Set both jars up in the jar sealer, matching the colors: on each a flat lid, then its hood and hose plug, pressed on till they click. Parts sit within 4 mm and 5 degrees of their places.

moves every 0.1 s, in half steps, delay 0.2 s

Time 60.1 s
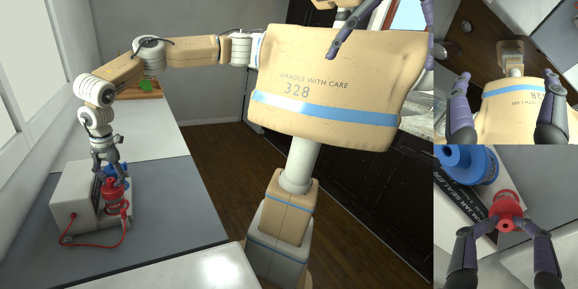C529 R424612388499600500596501473017t500483644i500516644e455518426 L574504351500600500411500545126t500575646i500426647e635441372

R506486503
hold
hold
hold
hold
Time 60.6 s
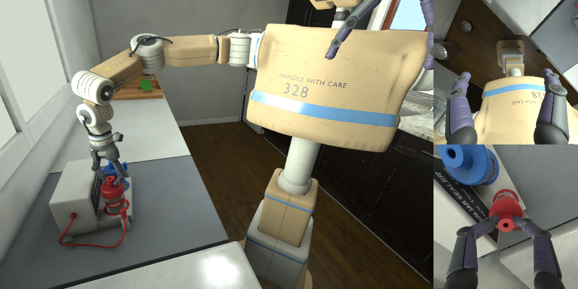C529 R425611389500600500596500473018t500483644i500517645e455517428 L575503351500600500411500546126t500575646i500426647e636441372

hold
hold
R506500503t500523489i500465481
R506506503t500511496i500483494
Rt500499500i500500501
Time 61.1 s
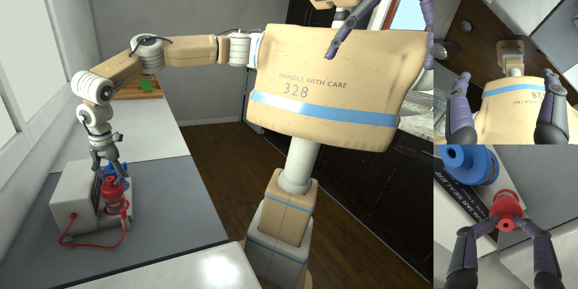C529 R424611389500600500596500473018t500483644i500517645e455517427 L574503351500600500411500546126t500575646i500426647e636441372

R504500501t500498500i500502500
Rt500496500i500504500
Rt500493500i500507500
Rt500492501i500509501
R504492501i500510501
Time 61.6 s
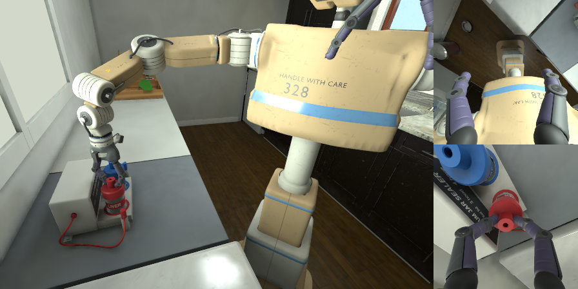C529 R425612389500600500596500473024t500479645i500520645e455518427 L575503351500600500411500546126t500575646i500426647e636441372

R504472503t500496501i500509501
R506446501500496500500t500499501i500504501
R515422490500484500500i500499501
R527418477500472500500
R540466461500464500500
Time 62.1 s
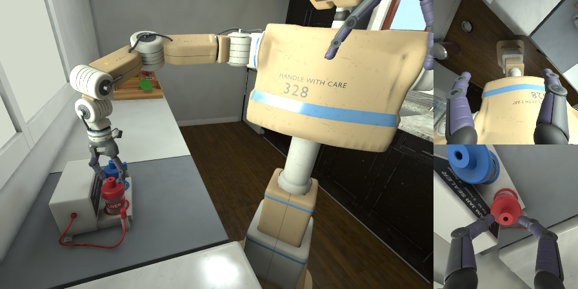C529 R425606388500600500597500475042t500472646i500530646e454515428 L574503351500600500411500546126t500575646i500426647e636441372

R547528450502462500500
R550570446502462498500
R545582450500464500500
R533576466498474500500
R521558483498486500500
